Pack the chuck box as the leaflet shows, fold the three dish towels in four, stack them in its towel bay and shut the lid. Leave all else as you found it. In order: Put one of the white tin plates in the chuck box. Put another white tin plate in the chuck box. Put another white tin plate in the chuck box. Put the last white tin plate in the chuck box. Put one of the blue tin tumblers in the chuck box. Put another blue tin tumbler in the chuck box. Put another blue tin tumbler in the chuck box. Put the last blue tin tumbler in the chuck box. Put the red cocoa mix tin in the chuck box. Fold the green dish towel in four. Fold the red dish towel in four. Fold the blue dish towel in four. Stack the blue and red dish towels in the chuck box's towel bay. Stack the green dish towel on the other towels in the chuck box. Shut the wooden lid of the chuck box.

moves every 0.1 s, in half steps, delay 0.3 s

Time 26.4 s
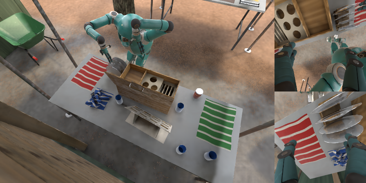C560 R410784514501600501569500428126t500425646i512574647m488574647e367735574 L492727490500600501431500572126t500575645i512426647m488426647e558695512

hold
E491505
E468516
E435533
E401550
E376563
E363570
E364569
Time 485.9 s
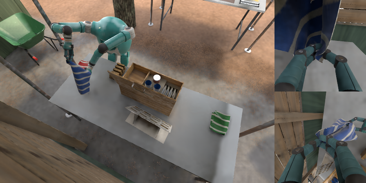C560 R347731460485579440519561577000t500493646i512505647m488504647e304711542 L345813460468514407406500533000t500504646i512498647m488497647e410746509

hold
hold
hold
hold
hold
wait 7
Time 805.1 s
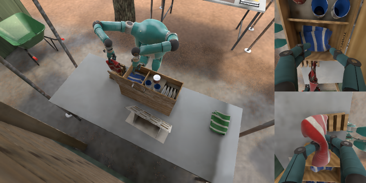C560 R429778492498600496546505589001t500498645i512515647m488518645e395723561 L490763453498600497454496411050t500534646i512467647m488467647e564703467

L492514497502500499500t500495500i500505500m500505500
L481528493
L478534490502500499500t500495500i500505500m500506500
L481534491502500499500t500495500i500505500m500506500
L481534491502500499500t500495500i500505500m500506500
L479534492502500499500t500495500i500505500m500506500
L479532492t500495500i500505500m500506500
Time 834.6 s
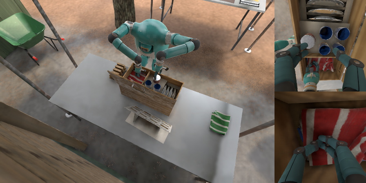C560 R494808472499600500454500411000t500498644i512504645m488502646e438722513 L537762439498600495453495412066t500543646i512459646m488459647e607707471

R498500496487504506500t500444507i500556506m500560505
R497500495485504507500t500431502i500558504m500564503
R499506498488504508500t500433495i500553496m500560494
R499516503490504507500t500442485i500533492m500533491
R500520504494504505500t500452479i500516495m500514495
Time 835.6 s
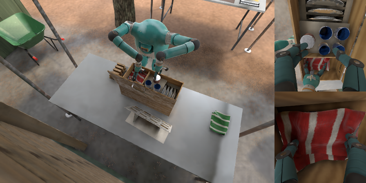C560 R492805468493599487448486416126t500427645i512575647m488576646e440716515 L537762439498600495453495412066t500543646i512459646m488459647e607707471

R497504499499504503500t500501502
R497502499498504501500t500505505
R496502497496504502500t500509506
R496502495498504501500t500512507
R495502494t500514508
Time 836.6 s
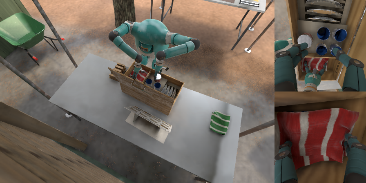C560 R491806468492599489444486419126t500416641i512574647m488574647e440717514 L537762439498600495453495412066t500543646i512459646m488459647e607707471

R491508491t500512505
R491508491498500501500t500511504
R491508491498500501500
R491508491
R494508492499500503500t500508502
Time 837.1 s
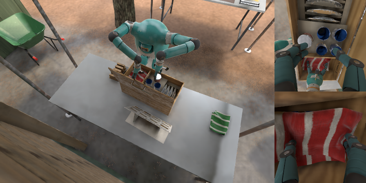C560 R490806466494599492443490419126t500424646i512574647m488574647e440719514 L537762439498600495453495412066t500543646i512459646m488459647e607707471

R494506492
R492506493499500503500
R492506493t500505501
R494506492498500501500t500504501
R494506492t500503501
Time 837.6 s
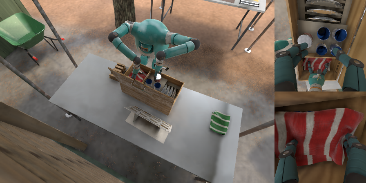C560 R489806464495600493443491418126t500428647i512574647m488574647e439720514 L537762439498600495453495412066t500543646i512459646m488459647e607707471

R494506492498500501500t500503501
R494504492t500502501
R494504492500500500500
R494504492
R494504492t500503501
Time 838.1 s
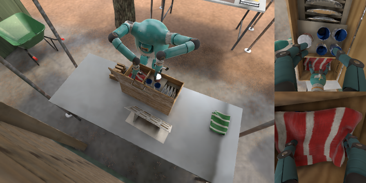C560 R487806463495600494443492418126t500427646i512574647m488574647e438721514 L537762439498600495453495412066t500543646i512459646m488459647e607707471

R495504494
R495504494t500502501
R495502494501500502500t500502501
R495502494
R494504492
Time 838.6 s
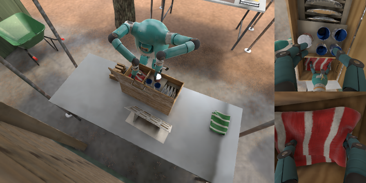C560 R486806461496600495443493418126t500426646i512574647m488574647e438722513 L537762439498600495453495412066t500543646i512459646m488459647e607707471

R494502492
R495502494500500500500
R495502494
R497502493
R497502493t500502501
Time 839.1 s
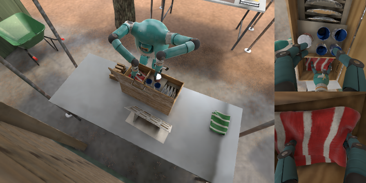C560 R485806460496600495443494418126t500425646i512574647m488574647e438723513 L537762439498600495453495412066t500543646i512459646m488459647e607707471

R495502494
R495502494
R495502494500500500500
Rt500503501
hold
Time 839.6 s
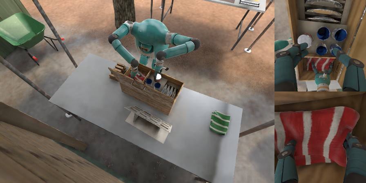C560 R484807458496600496443494418126t500425646i512574647m488574647e438724513 L537762439498600495453495412066t500543646i512459646m488459647e607707471

hold
R500494500t500502500
R501484502
R501480502500500500500
R501478502t500499500
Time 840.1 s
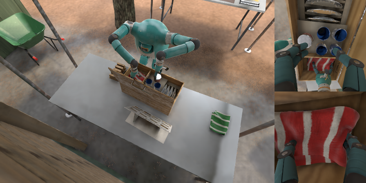C560 R483806457496600496443495418126t500425646i512574647m488574647e438724513 L537762439498600495453495412066t500543646i512459646m488459647e607707471

R501476502501500497500t500498500
R504472503e499482507
R502472504504498498500e503482505
R502470504504496498500
R503468501504496498500
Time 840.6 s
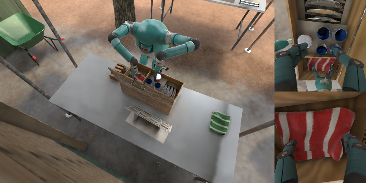C560 R484801458497600497443496418126t500426646i512574647m488574647e438722514 L537762439498600495453495412066t500543646i512459646m488459647e607707471

R501468502504496498500
R504468503504496498500
R502470504504496498500
R501482502
hold
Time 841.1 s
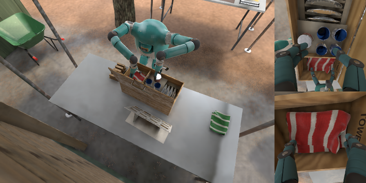C560 R484792459499600500446499416126t500425646i512574647m488574647e438718515 L537762439498600495453495412066t500543646i512459646m488459647e607707471

hold
hold
R509498500t500505500i500495500m500495500
R517494503
R520492504i500496500m500495500
R518492505t500503500i500496500m500496500
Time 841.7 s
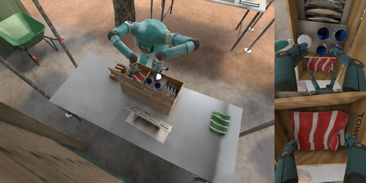C560 R484789459500600501447500415126t500425646i512574647m488574647e438717515 L537762439498600495453495412066t500543646i512459646m488459647e607707471

R518492505499498498500t500503500i500496500m500496500
R517492503t500503500i500496500m500496500
R517492503t500503500i500496500m500496500
R520492504t500503500i500496500m500496500
R520492504m500496500
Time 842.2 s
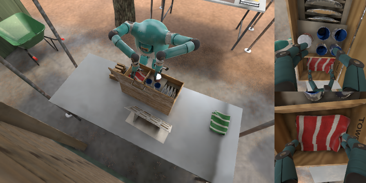C560 R489787460500600501447500415117t500432646i512566647m488566647e440716515 L537762439498600495453495412066t500543646i512459646m488459647e607707471

R518492505t500503499i500497499m500496499
R516494506t500503499i500497499m500496499
R516498506t500503500i500496500m500496500e513492499
R516500506t500504500i500495500m500494500
R515500508502498499500t500504500i500495500m500494500
